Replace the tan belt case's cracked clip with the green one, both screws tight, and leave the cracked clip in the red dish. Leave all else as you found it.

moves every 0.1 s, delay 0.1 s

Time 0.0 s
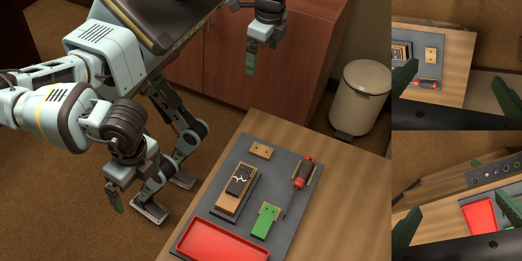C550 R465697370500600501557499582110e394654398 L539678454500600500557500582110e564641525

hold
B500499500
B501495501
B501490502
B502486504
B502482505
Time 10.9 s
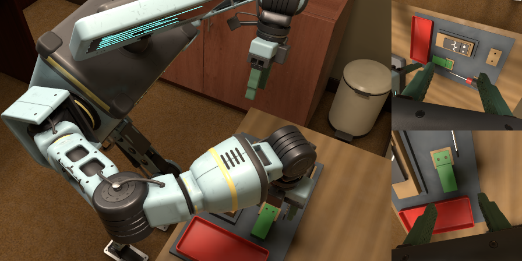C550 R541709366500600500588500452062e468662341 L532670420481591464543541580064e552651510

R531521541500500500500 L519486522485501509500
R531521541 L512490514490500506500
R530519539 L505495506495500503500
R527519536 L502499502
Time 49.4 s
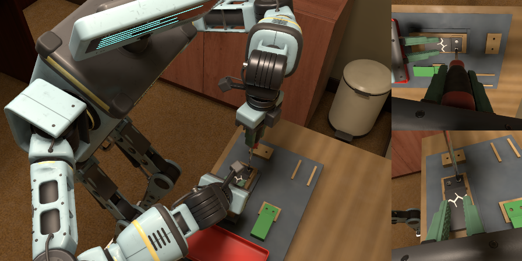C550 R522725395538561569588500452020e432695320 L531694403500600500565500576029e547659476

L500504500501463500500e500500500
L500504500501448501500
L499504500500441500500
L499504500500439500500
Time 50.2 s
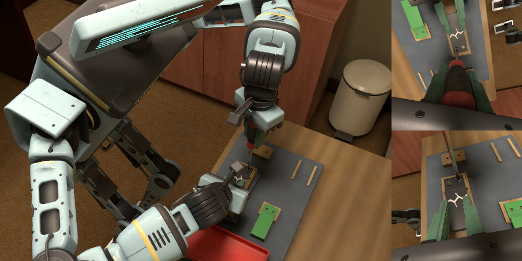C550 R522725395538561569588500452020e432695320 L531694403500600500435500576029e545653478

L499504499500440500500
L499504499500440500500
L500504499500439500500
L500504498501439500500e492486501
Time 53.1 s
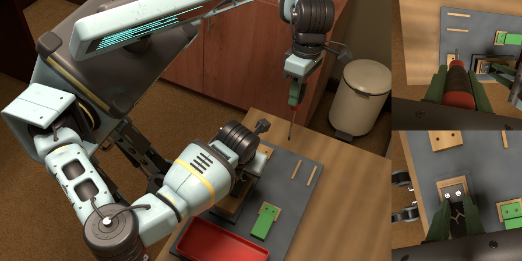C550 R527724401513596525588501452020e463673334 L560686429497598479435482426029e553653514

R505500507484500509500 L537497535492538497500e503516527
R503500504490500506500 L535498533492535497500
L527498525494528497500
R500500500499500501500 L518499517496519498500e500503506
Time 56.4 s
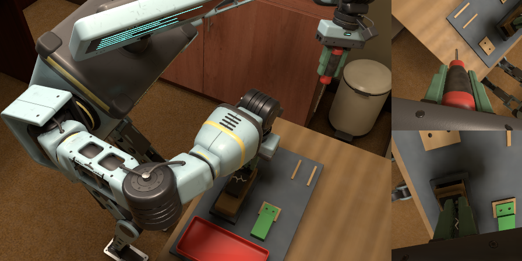C550 R531724405499600500588500452007e478666349 L581685449483594470402480492029e555662528

R518506526
R518511525
R518515524
R517516523e515506524
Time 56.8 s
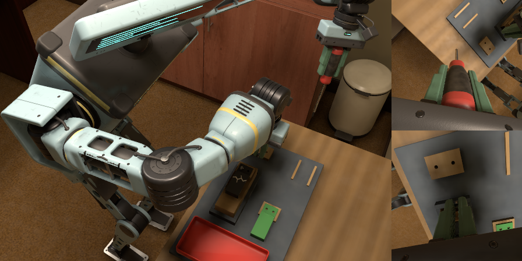C550 R538726416499600500588501452007e486668359 L581685449483594470402480492029e555662528

R513515519
R510512514
R505509507
R502505502
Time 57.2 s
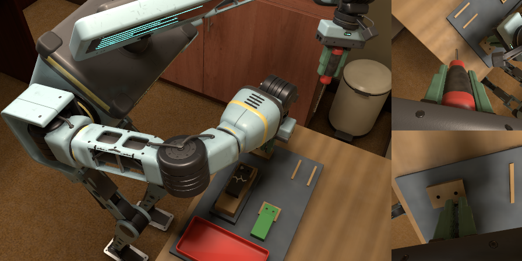C550 R544732424499600500588500452007e491671368 L581685449483594470402480492029e555662528

hold
hold
hold
R500501501
hold
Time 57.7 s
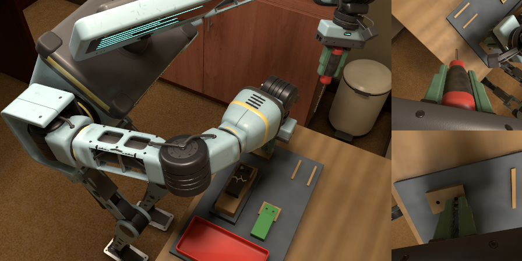C550 R545733425500600500588500452007e492672369 L581685449483594470402480492029e555662528

R500502502
R501503502
R501503502
R500503501
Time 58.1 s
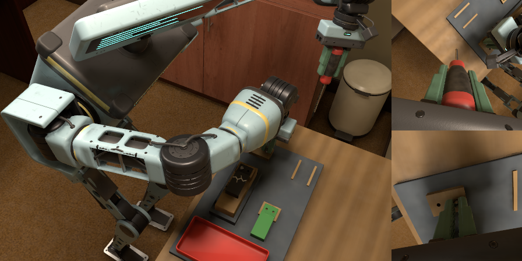C550 R545734425500600500588500452007e492672370 L581685449483594470402480492029e555662528

hold
R500502499
hold
R500500500
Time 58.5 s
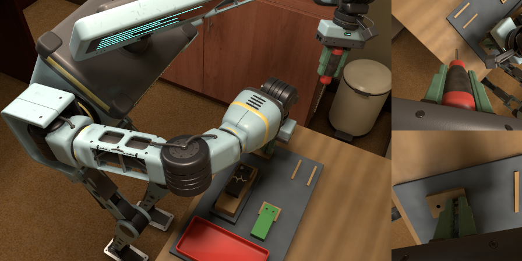C550 R545735425500600500588500452007e492673370 L581685449483594470402480492029e555662528

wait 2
R500501500
R500502500
R500503500
R500504500
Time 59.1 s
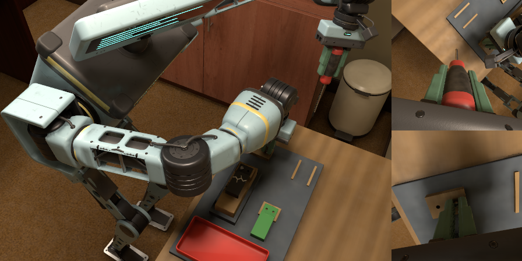C550 R545736425500600500588500452007e492673370 L581685449483594470402480492029e555662528

R500504500
hold
hold
R500502500500500500513
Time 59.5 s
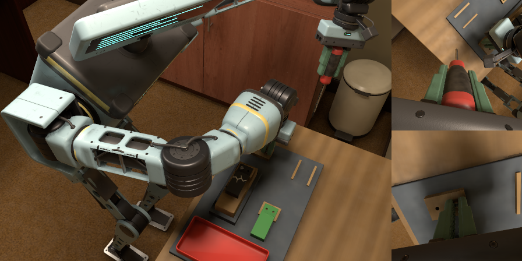C550 R545737425500600500588500452007e492673370 L581685449483594470402480492029e555662528

hold
hold
hold
R499500501
R499497501
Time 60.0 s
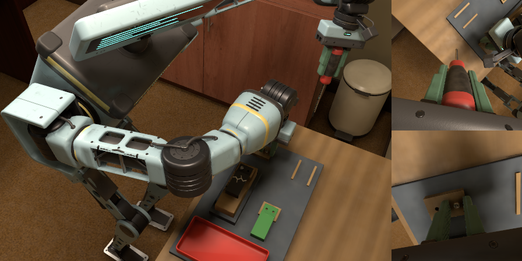C550 R545737425500600500588500452020e492674370 L581685449483594470402480492029e555662528

R498492498
R495486494
R490481488
R485477481
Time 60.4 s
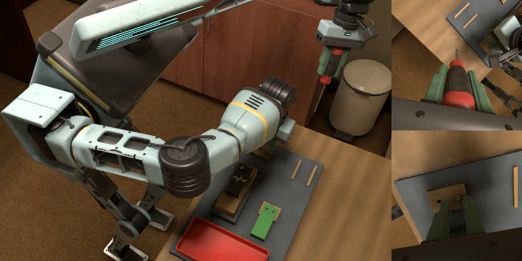C550 R543733424500600500588500452020e491672368 L581685449483594470402480492029e555662528

R482477476502500499500 L496499497500505499500
R480479474506500497500 L489500492500514497500
R480485474512500494500 L479500484500526495500
R481492474518500490500 L468500476499539493500
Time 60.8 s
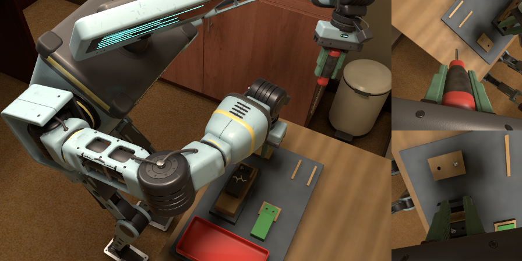C550 R536723414504600506588500452020e483667356 L578685447482594472402483506029e555662526

R482496474523500487500e446523443 L461501471499547491500
R482496473526500486500e438530447 L458501469499551491500
R482497475525500486500 L458500470499552491500
R484499478523500487500 L459501470498552491500e496493462
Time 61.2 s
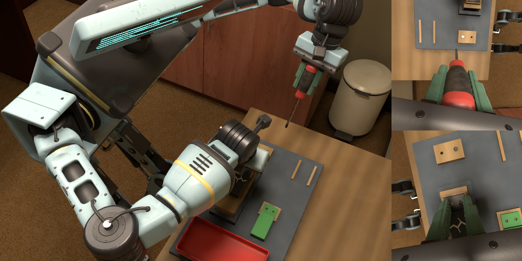C550 R528721402522589540588500452020e461676332 L561685434480597486429495570029e556661514

R487501482520500489500 L460501469498552491500e491486463
R491504486516500491500 L461500469498552491500e488484462
R494507490512500493500 L461501469498551491500e486486461
R496507493510500494500 L461501468498551491500e483485462
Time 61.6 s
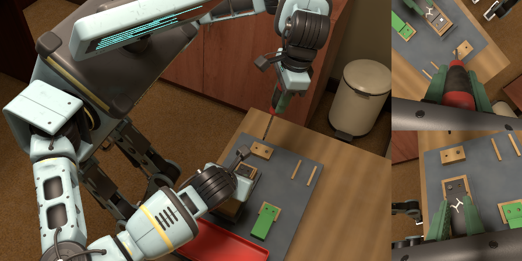C550 R522722396535570562588500452020e439689322 L544686420487599497499503600029e553656497

R497507496507500496500 L465502471499547491500e483489465
R498505498504500498500 L471504475499539492500e486496470
R500504500 L480507481499526495500
R501503501501500500500 L489511488499513498500
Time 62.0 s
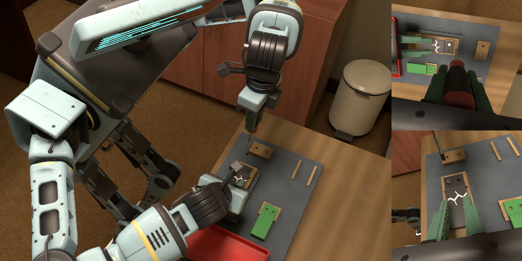C550 R521724394538562568588500452020e432695320 L531687409498600501556500583029e546652482

L495512494
L498510496
L499507497
L499503499500500500500
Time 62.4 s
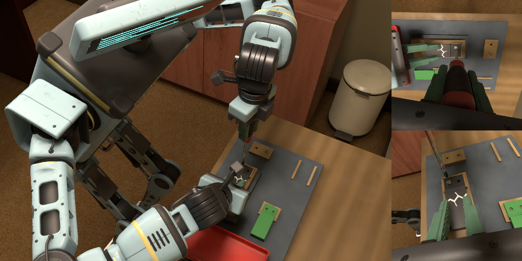C550 R522725394538561569588500452020e432696320 L527692405500600500565500576029e546654478

hold
hold
hold
L501507500
L501513500500498500500
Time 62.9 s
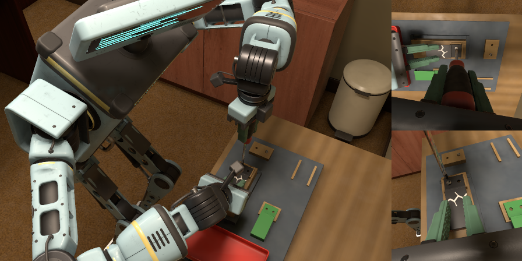C550 R522725394538561569588500452020e432696320 L527692405500600500565500576029e546655478

L501510500500484500500
L500504500501467500500
L500504500501453500500e497491502
L500504500501445500500e496488503
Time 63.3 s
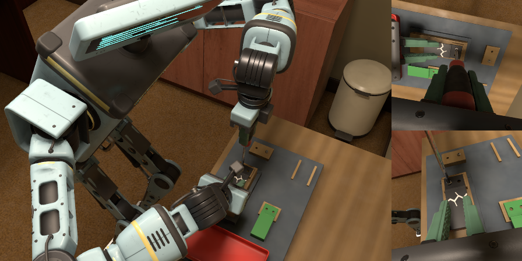C550 R521725394538561569588500452020e432696320 L527695405500600500545500589029e546655478

L500504500500441500500e496488504
L500504500500440500500e495488503
L500504500500440500500e494486503
L500504500501440500500
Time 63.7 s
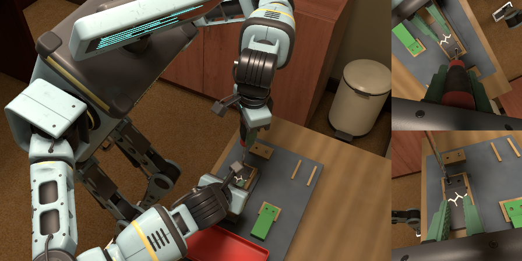C550 R521725394538561569588500452020e432696320 L527695405500600500462500593029e544649480

L500504499501440500500
L500504499501440499500
L500504499500440499500e490484502
L500504500500440499500
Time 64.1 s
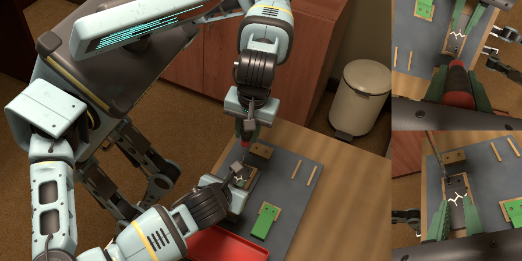C550 R521725394538561569588500452020e432695320 L527695405500600500404500528029e541644481

L500504499500440499500
R501502500 L500504499501440500500
L501504499501440500500e486484499
L500504499501440499500e483482498
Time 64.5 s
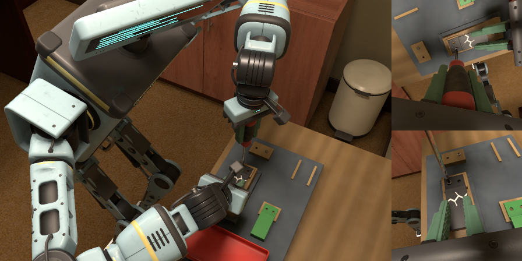C550 R521725394538561569588500452020e432695320 L527695405500600500418500443029e537637481

L500504499501439499500e483484497
L501504499501440499500e483485497
L501504499501441500500e482486496
L501504499501442500500e485489496
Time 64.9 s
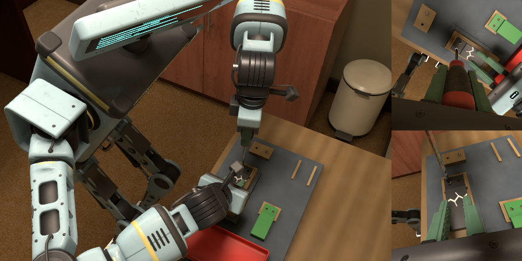C550 R522725394538561569588500452020e432695320 L527695405500600500494500400029e530630481

L501504499501442499500e493496497
L501503499501443499500e498499498
L501499499500462500500
L501495500500487500500e503502501
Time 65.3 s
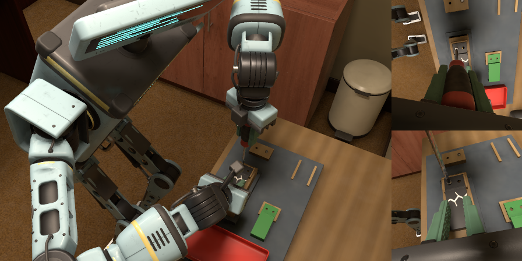C550 R522725394538561569588500452020e432695321 L527695404500600500572500430029e526627480

L500494500500512500500e517514503
L499496500500531500500e523520502
L500499500500545500500e519518501
L500500500500554500500
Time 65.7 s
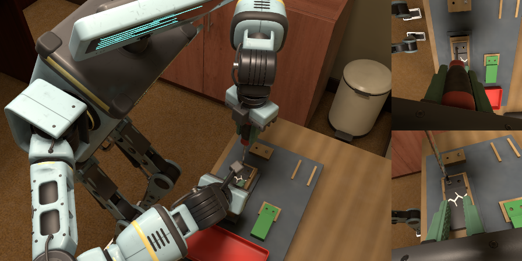C550 R522725394538561569588500452020e432695320 L527693404500600500564500423029e531632481

L499500500500559501500
L500499501500559501500
L501500501499559500500e511513500
L500500501499560500500
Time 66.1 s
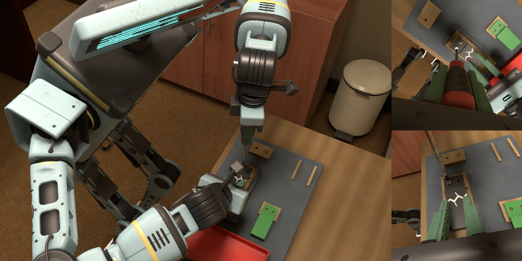C550 R522725394538561569588500452020e432695320 L527693405500600501484501401029e538639481

L500500501500560500500
L500500500500559500500
L500500500500559500500e507513498
L500500500500559500500
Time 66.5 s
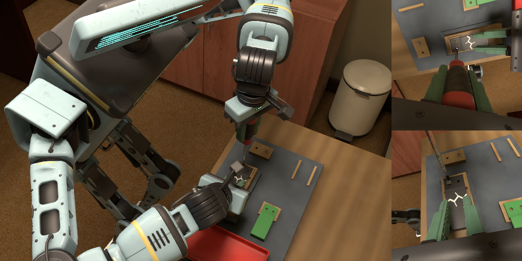C550 R522725394538561569588500452020e432695321 L527693405500600500413500451029e542645480

L501500500500560501500
L501500500500560501500
L501500500500559500500e504510498
L500500500500559500500
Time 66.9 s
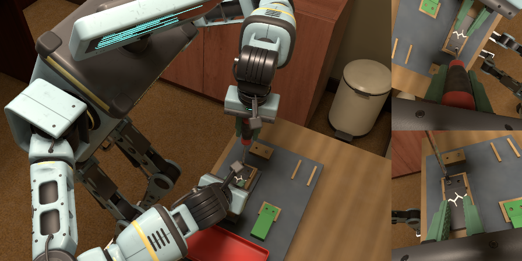C550 R522725394538561569588500452020e432695321 L527693405500600500407500537029e545652479

L500499500500559500500
L501500500500559500500
L501500500500560500500
L500500499500560501500e502509497
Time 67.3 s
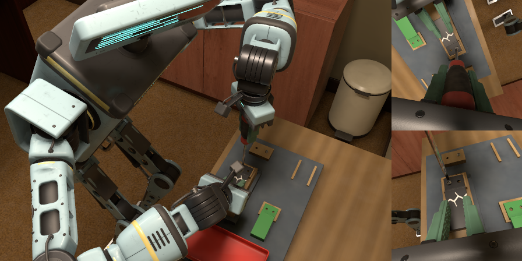C550 R522725394538561569588500452020e432695320 L527693405500600500470500596029e546656477

L500500499500559500500
L500500499500556500500
L500500500500537500500
L500500500500515500500
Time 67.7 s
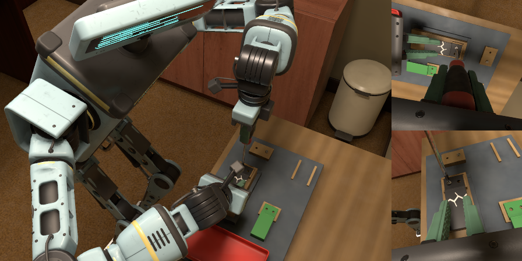C550 R522725394538561569588500452020e432695320 L527693405500600500555500584029e547661476

hold
hold
L500506500e500497502
L500511500500497500500e500494504
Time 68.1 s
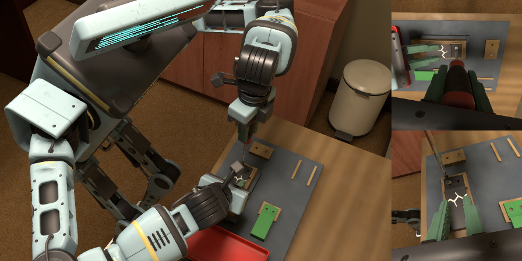C550 R522725394538561569588500452020e432695320 L527693405500600500566500576029e547661476

L500508500500483500500e499491505
L500504500500467500500e498491502
L500504500501453500500e498492503
L501504500501444501500e498491504
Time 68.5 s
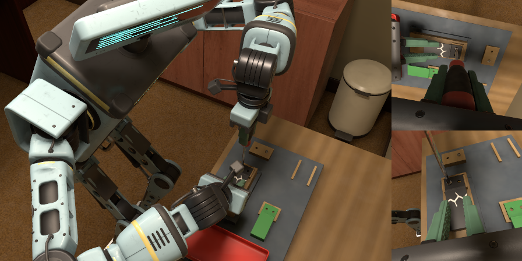C550 R522725395538561569588500452020e432695320 L527695405500600500545500589029e547658477

L501504500500441500500
L500504500500440500500
L500504500500440500500
L500504499500440500500
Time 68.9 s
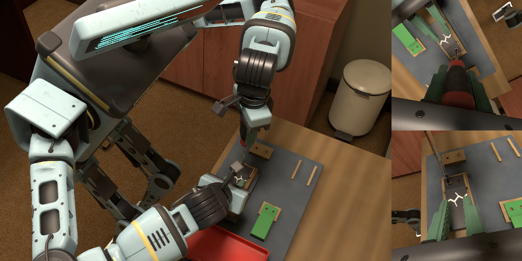C550 R522725395538561569588500452020e432695320 L527695405500600500462500592029e546653479

L500504499501443500500
L500504499501446500500
L499504499500445499500
L499504499500442499500
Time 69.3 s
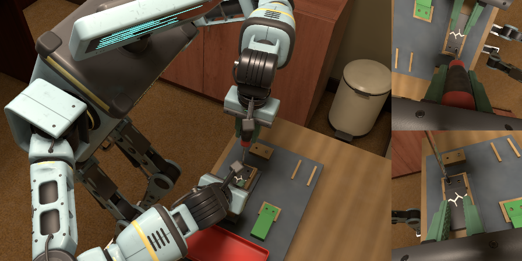C550 R522725394538561569588500452020e432695320 L527695405499600500405499532029e544649480

L500504499500440499500
L500504499500440500500e491485502
L500504499501440500500
L500504498501439500500
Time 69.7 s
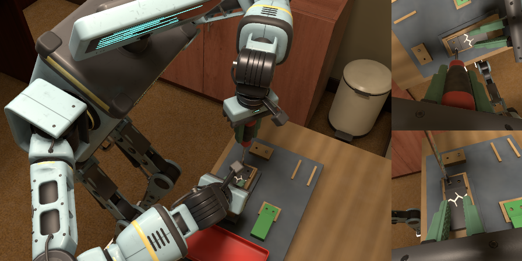C550 R522725394538561569588500452020e432695320 L527695405500600500414500448029e541643481

L500504499501439500500
L500504499500440500500
L500504499501440500500e486483499
L501504498501440500500
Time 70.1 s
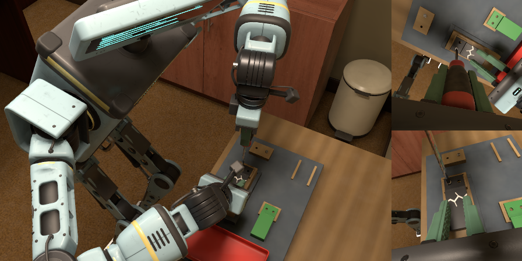C550 R522725394538561569588500452020e432696320 L527695405500600500488500401029e536637481

L500504499501440500500
L500504499501440500500
L500500499500458500500
L500495499500482500500
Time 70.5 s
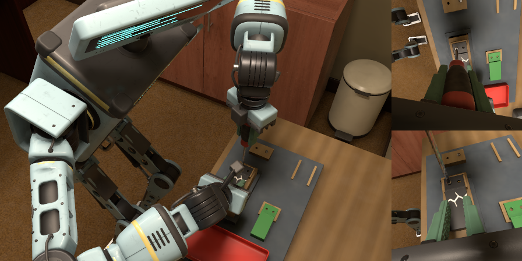C550 R522725395538561569588500452020e432695321 L527695404500600500569500428029e529630481

L500493500500507500500e507507501
L500496500500527500500
L501499500500543500500
L500499500500553500500
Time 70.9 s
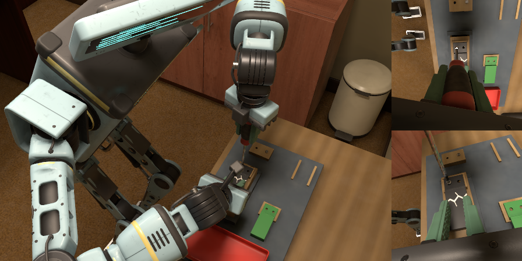C550 R522725394538561569588500452020e432696320 L527693404500600500567500425029e531632481

L499500501500558500500
L499500501500559501500
L500500500500559501500
L501500500499559500500e510513499
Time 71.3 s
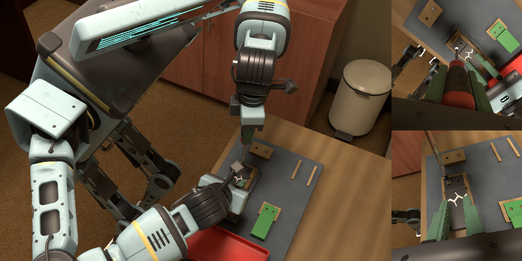C550 R522725394538561569588500452020e432696320 L526693405500600500489500401029e537639481

L500500501499560500500
L500500501500559500500
L501500500500559500500
L501500500500559500500e506512498
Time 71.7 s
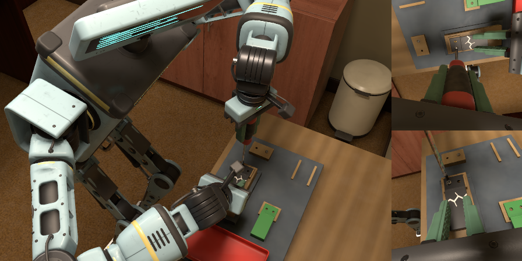C550 R522725394538561569588500452020e432695320 L527693405500600500415500447029e542645480

L500500501500559500500
L500500500500560501500
L501500500500560501500
L501500500500559500500e504510497
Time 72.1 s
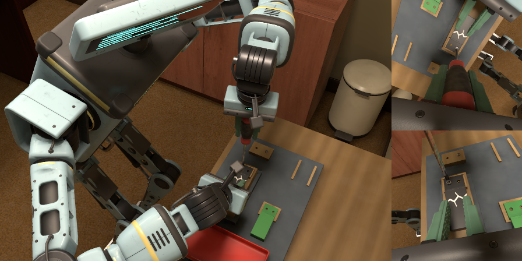C550 R522725394538561569588500452020e432695320 L527693405500600500402500522029e544651479

L500500500500559500500
L500500499500559500500
L501500499500560500500
L501500499500560500500e502509497
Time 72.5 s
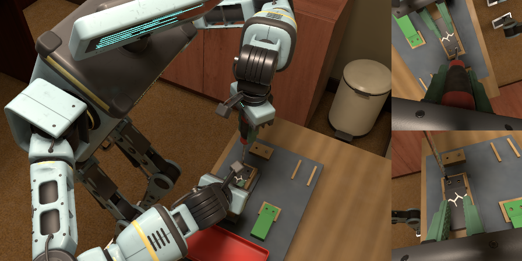C550 R522725394538561569588500452020e432695321 L527693405500600500466500594029e546656477

L500500500500560500500
L500500500500558500500
L500500499500541500500
L500500499500518500500
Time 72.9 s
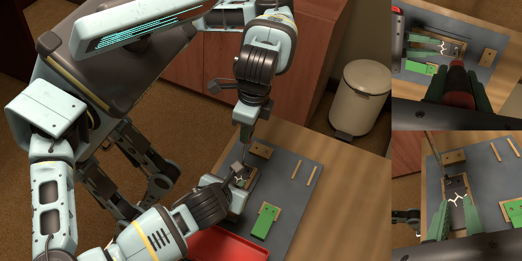C550 R522725394538561569588500452020e432695321 L527693405500600500552500585029e547660476

L500499500500504500500
hold
hold
L500505500e500496503
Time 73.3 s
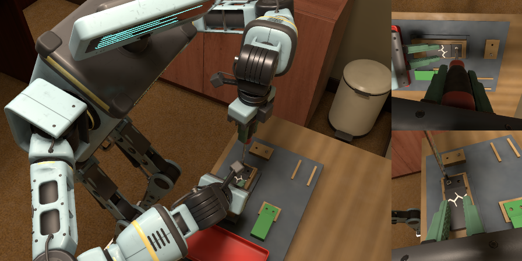C550 R522725394538561569588500452020e432695321 L527692405500600500565500576029e547661475

L500510500e501497505
L500509500500489500500
L501504500500472501500
L501504500500457501500
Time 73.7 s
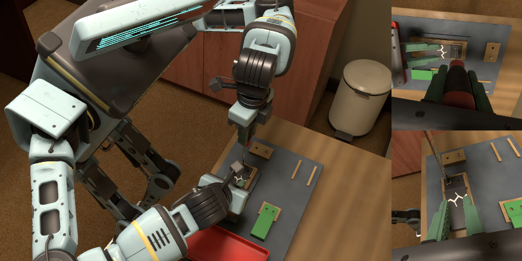C550 R522725394538561569588500452020e432696320 L527695405500600500555500583029e547660476

L500504500501446500500
L500504500501441500500e497489503
L500504500500440500500
L500504500500440500500
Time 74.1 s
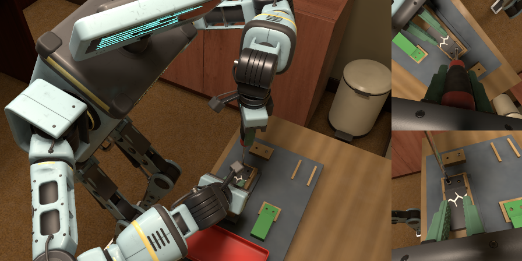C550 R522725394538561569588500452020e432696320 L527695405500600500490500599029e546656478

L500504500501440500500
L500504500501440500500
L500504500501440500500e495487503
L499504500500439500500e494485503
